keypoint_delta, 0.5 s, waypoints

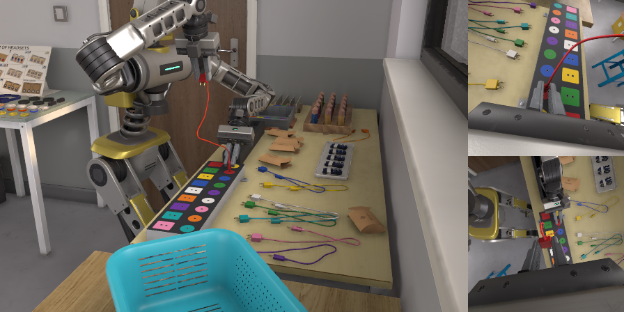R -87 225 1284, 10 94 33, 96 -1 -28, 22. L -13 503 1326, -19 67 -71, -96 0 27, 11. Base. Camera 1320, 0 34 94, 100 0 0

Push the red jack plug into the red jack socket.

R501500500520500493478500506 L500516502512501497492501503
